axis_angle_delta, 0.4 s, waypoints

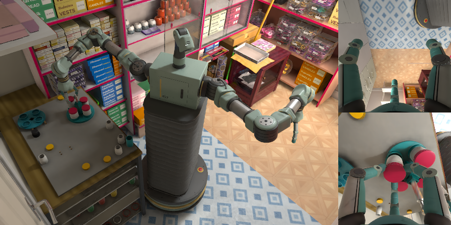R 161 -661 122, 0 0 -100, 4 100 0, 43, tips 0 -29 145, 25 16 145, -26 14 145. L 49 607 244, 0 0 -100, 0 -100 0, 142, tips 0 82 147, 71 -41 147, -71 -41 147. Base. Camera 1146 337 1270, -67 -23 -70, -35 94 3

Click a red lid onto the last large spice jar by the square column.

right position: 0.1 0.1 -2.6; gripper: 2.8; thumb: 0.0 2.9 -1.4; index: -3.5 -2.1 -2.2; middle: 3.5 -2.1 -2.3
left position: 0.0 0.0 0.0; rotation: -0.75 0.66 0.04 0.1
base: 0.0 0.0 0.0
